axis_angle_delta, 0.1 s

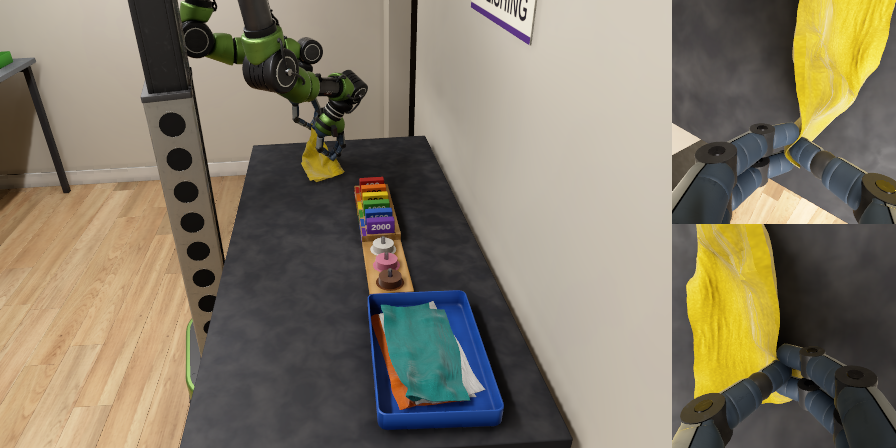R 317 85 60, 6 27 -96, 99 11 10, 0, tips 0 -3 144, 12 3 148, -12 -1 144. L 290 231 113, 28 -1 -96, -95 -11 -28, 0, tips 0 13 142, 12 2 145, -12 1 143. Base. Camera 2 -1469 737, 17 85 -50, 97 -23 -5

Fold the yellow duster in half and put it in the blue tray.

right position: 1.8 0.5 -1.1; rotation: -0.58 0.80 -0.13 2.2; thumb: 0.0 2.6 -1.7; index: 0.0 -2.6 -1.5; middle: 0.0 -1.7 -1.0
left position: 1.9 0.7 -1.8; rotation: -0.29 0.95 -0.09 2.9; thumb: 0.0 -2.1 -1.1; index: 0.0 1.7 -1.1; middle: 0.0 1.4 -0.8
